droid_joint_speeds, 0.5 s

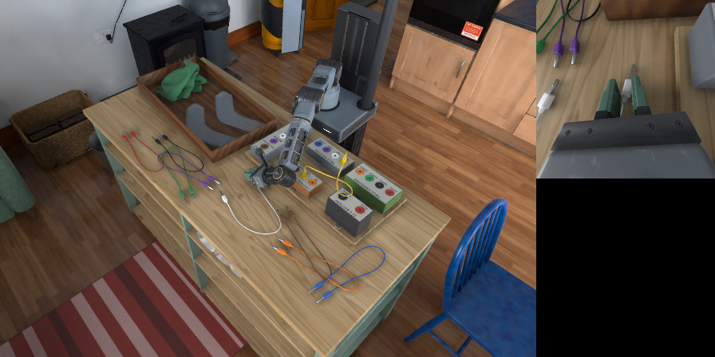R joints -23 73 48 -56 87 -56, 648 83 27, 11 -86 -50, -99 -12 -1, 20. Torso joints 478. Base. Camera 1367 851 1171, -49 -46 -74, -69 72 1

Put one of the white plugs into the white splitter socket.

[0.03, 0.26, -0.50, 0.09, 0.31, -0.08, 0.79, 0.000, 0.000, 0.000, 0.000]
